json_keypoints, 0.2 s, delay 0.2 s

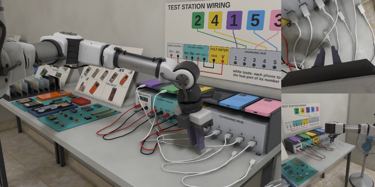R 714 -264 39, 21 -12 -97, -48 -88 1, 22. Camera -11 -479 407, 84 47 -27, 49 -87 -1
{"arm": {"points": [688.2, -249.5, 155.6, 723.7, -245.8, 39.1, 703.6, -282.4, 39.3]}}

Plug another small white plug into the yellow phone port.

{"arm": {"points": [689.1, -252.0, 150.5, 726.0, -246.4, 34.5, 708.4, -284.3, 34.6]}}
